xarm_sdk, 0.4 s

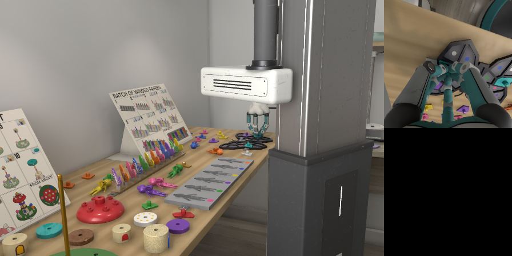R 505 -366 33, 0 0 -100, 13 99 0, 7, tips 0 -12 145, 11 -4 145, 7 9 145, -6 9 145, -11 -3 145. Base. Camera -652 801 407, 81 -55 -21, -57 -82 -2
arm.set_servo_cartesian([505.2, -365.5, 32.6, -179.9, 0.1, 172.5])
arm.set_gripper_position(39)
arm.move_thumb(0.0, -11.8, 144.8)
arm.move_index(11.4, -3.6, 144.8)
arm.move_middle(7.0, 9.4, 144.7)
arm.move_ring(-6.5, 9.3, 144.9)
arm.move_little(-10.9, -3.4, 144.8)
base.move(0.0, 0.0, 0.0)

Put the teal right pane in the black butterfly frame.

arm.set_servo_cartesian([505.4, -363.8, 32.6, -179.8, 0.1, 172.5])
arm.set_gripper_position(0)
arm.move_thumb(0.0, 1.8, 136.1)
arm.move_index(-8.6, 3.1, 130.7)
arm.move_middle(-4.9, -6.6, 131.7)
arm.move_ring(5.5, -7.7, 131.0)
arm.move_little(8.8, 2.7, 130.9)
